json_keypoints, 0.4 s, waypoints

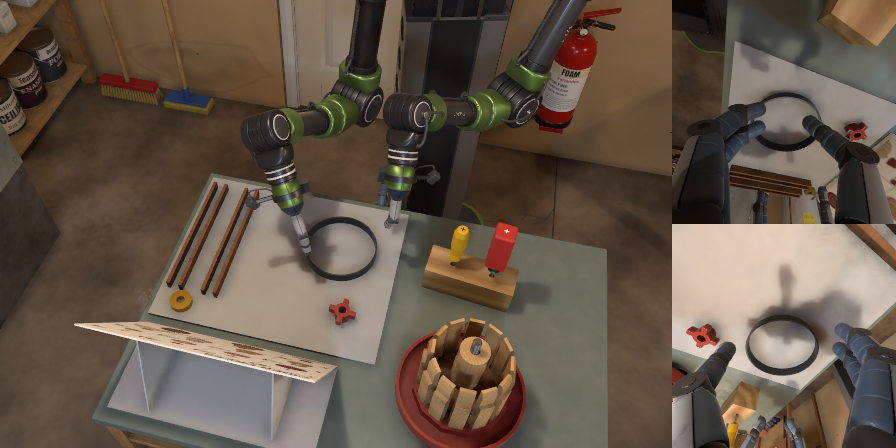R 430 -394 134, -3 12 -99, -95 -32 -1, 109, tips 0 -64 146, 12 62 147, -12 62 147. L 402 -198 138, 0 -13 -99, 100 -2 0, 40, tips 0 29 146, 12 -28 146, -12 -28 147. Base. Camera 1263 -337 1233, -60 2 -80, 3 100 0
{"right": {"points": [434.1, -408.3, 252.7, 491.6, -373.5, 134.1, 368.9, -414.3, 133.2], "thumb": [0.0, -64.0, 145.9], "index": [11.5, 62.5, 147.1], "middle": [-11.5, 62.5, 147.1]}, "left": {"points": [402.1, -182.5, 257.0, 431.8, -198.3, 138.0, 371.5, -196.9, 138.0], "thumb": [0.0, 29.4, 145.7], "index": [11.5, -27.9, 146.4], "middle": [-11.5, -28.0, 146.6]}, "base": [0.0, 0.0, 0.000]}

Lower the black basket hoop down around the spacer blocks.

{"right": {"points": [430.2, -415.9, 176.0, 471.5, -387.8, 56.8, 380.0, -417.0, 56.9], "thumb": [0.0, -45.6, 145.3], "index": [11.5, 44.1, 146.4], "middle": [-11.5, 44.1, 146.4]}, "left": {"points": [397.1, -178.5, 175.6, 428.6, -194.8, 56.6, 364.7, -192.5, 56.5], "thumb": [0.0, 31.3, 145.6], "index": [11.5, -30.2, 146.3], "middle": [-11.5, -30.2, 146.5]}, "base": [0.0, 0.1, 0.000]}
